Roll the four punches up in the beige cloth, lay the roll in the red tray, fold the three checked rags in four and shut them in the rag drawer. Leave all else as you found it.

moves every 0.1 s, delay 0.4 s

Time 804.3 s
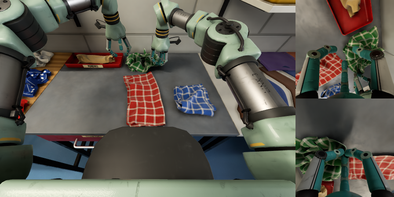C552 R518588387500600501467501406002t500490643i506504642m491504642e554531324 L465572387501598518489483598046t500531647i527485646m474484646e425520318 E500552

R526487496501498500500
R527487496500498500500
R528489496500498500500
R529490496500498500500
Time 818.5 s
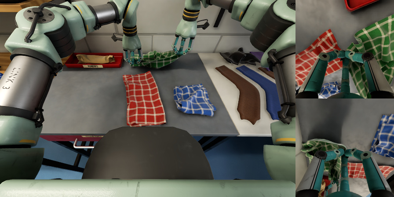C552 R542569384500600507473507404002t500490643i506504642m492504642e578518318 L481582382500600505481495598000t500508642i505498641m490497642e439523322 E500552

R496476496505500500500 L493465498506500499500
R495475496506500500500 L492465498506500500500
R496475495506500500500 L492465497506500500500
R496474495506500500500 L492465497506500499500
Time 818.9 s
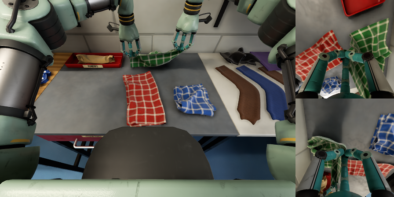C552 R541563383500599512472511405002t500490643i506504642m492504642e579514316 L479570382500600510481490598000t500508642i505498641m490497642e436516319 E500552

R496473495505500500500 L493466496506500499500
R496472496505500499500 L493465497506500499500
R495472495505500499500i477486480 L493465496506500500500
R495472495505500500500 L494465496506500500500
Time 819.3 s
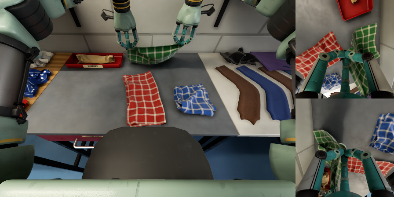C552 R540555382500598518472517405002t500490643i506504642m492504642e580510314 L477559382500599516481484597000t500508642i505498641m490497642e433510316 E500552

R496471494505500500500 L494465495505500500500
R496470494505500500500 L494466495505500500500
R496469493505500500500 L494465495505499501500
R496468493505500500500 L494465494505499501500
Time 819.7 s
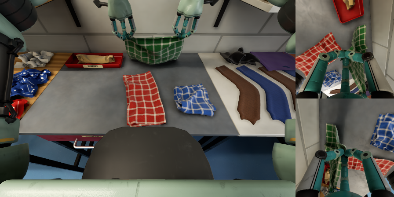C552 R538547381500597523472523407002t500490643i506504642m491504642e580505312 L475548381501597523481478596000t500508642i505498641m490497642e431504313 E500552

R496467492505500500500 L494465493505500501500
R496466492505500500500 L494466492505500500500
R495466492505500500500 L494466491505500500500
R495465492505500500500 L494466491505500501500
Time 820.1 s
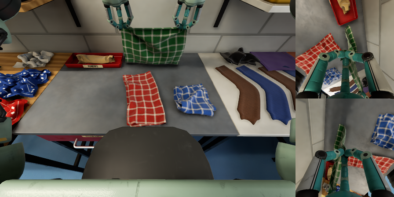C552 R537537380500596529472528408002t500490643i506504642m491504642e579500309 L473537380501596529480472594000t500508642i505498641m490497642e430498309 E500552

R495465491505500500500 L495465490505500501500
R496465491505500500500 L495467490505500501500
R498475493 L497476492
hold
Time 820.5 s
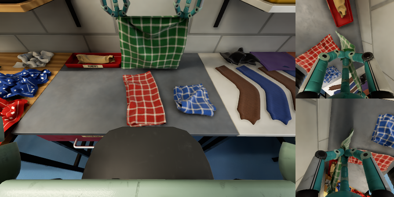C552 R535527378500594534472533410002t500490643i506504642m491504642e578494306 L471526378500594534480467592000t500508642i505498641m490497642e430492305 E500552

R500495498
hold
hold
hold
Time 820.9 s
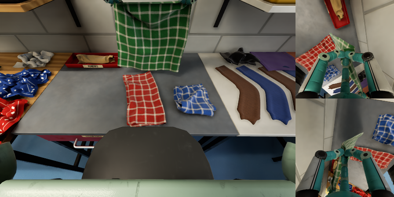C552 R534517376500592538472537411002t500490643i506504642m491504642e576490303 L470517376500592539481462591000t500508642i505498641m490497642e430488302 E500552

R500498498 L499498498
hold
hold
hold
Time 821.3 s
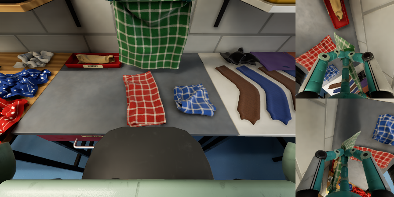C552 R534516376500592538472537411002t500490643i506504642m491504642e576490303 L470517376500592538481462591000t500508642i505498641m490497642e430488301 E500552

hold
hold
hold
hold
